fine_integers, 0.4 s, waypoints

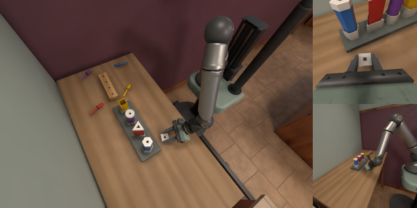R 513 180 22, 70 -28 -66, -38 -93 0, 37. Base. Camera 731 346 788, -32 -40 -86, -84 54 6
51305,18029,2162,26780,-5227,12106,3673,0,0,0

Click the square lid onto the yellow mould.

51572,17308,12418,26878,-5030,12040,2586,2,10,0
